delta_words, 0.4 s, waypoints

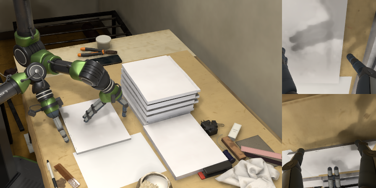R -267 963 1037, 28 95 12, -33 -2 94, 126, tips 0 -75 146, 12 74 147, -12 103 128. L -84 966 1106, -1 100 0, 95 1 32, 126, tips 0 56 146, 12 -103 128, -12 -103 128. Camera 1754, 2 61 79, 100 -4 0

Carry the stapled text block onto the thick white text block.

R down 12 tipaway 0m500500500 L left 1 down 13 near 1 tipaway 0t500500500i500500500m500500500
